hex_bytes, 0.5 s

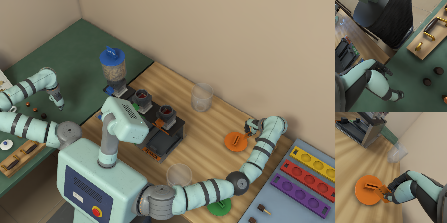R 361 1374 894, -4 100 0, -52 -2 85, 0, tips 13 33 104, 18 45 105, 3 45 105. L -542 1355 1050, -40 84 37, -66 -54 52, 31, tips 13 -9 104, 12 -69 105, 5 -37 62. Base. Camera 1478, -1 80 60, 100 1 0

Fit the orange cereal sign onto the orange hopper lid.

9409808CD81484E20BFFF8008008008008008008008008008008008008008008009C9800800800800800800800800800800800800
